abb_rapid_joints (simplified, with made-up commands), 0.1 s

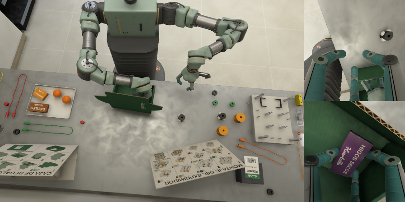R joints 98 2 -106 89 124 -89 31, 464 67 30, 0 0 -100, 17 99 0, 61, tips 0 -46 147, 29 19 146, -29 19 145. L joints 116 64 -101 123 134 -108 -72, 416 312 160, 14 -1 -99, 96 26 13, 44, tips 0 30 147, 26 -15 147, -26 -15 147. Torso joints 331. Base. Camera 830 87 1149, -30 2 -95, 1 100 2
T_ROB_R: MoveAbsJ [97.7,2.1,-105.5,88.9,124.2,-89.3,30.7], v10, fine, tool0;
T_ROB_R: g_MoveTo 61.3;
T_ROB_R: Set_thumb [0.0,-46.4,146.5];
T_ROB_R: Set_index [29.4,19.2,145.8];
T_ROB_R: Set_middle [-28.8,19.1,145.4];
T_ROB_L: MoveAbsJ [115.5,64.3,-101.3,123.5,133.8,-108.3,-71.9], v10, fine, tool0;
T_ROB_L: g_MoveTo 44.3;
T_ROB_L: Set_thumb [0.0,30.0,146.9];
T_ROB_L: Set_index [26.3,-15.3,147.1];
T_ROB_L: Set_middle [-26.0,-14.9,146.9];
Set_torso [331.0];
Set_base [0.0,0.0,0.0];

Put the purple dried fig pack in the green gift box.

T_ROB_R: MoveAbsJ [97.5,2.0,-105.6,88.8,124.0,-89.2,30.6], v20, fine, tool0;
T_ROB_R: g_MoveTo 46.2;
T_ROB_R: Set_thumb [0.0,-33.7,144.8];
T_ROB_R: Set_index [31.1,11.0,145.2];
T_ROB_R: Set_middle [-30.6,10.8,144.5];
T_ROB_L: g_MoveTo 44.2;
T_ROB_L: Set_thumb [0.0,30.1,146.9];
T_ROB_L: Set_index [26.6,-15.2,147.2];
T_ROB_L: Set_middle [-26.0,-15.0,146.9];
Set_base [0.1,-0.2,0.0];
